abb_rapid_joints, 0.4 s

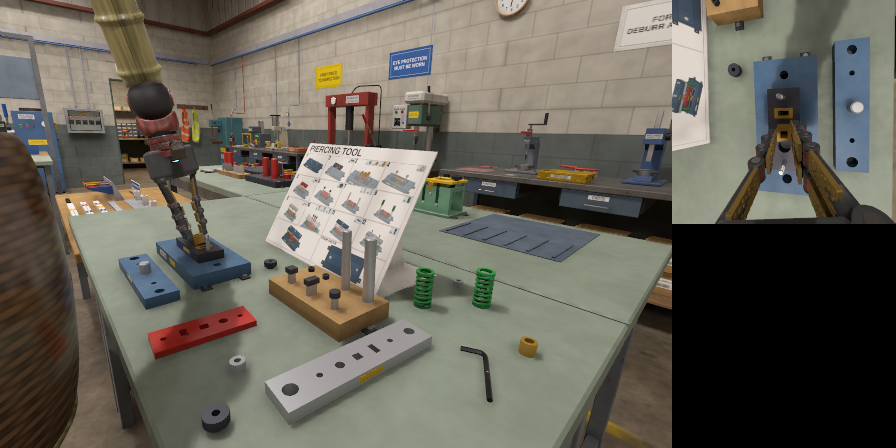R joints -25 10 67 80 -33 25 -20, 491 143 962, 12 -20 -97, -95 25 -17, 21. Torso joints 432. Base. Camera 58 -518 1178, 81 53 -26, 55 -83 2
MoveAbsJ [-24.8,9.6,66.7,80.3,-32.5,25.5,-19.7], vmax, fine, tool0;
g_MoveTo 21.5;
Set_torso [432.0];
Set_base [0.0,0.0,0.0];

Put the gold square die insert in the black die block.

MoveAbsJ [-19.4,13.9,59.2,84.8,-13.3,21.5,-42.5], vmax, fine, tool0;
g_MoveTo 10.6;
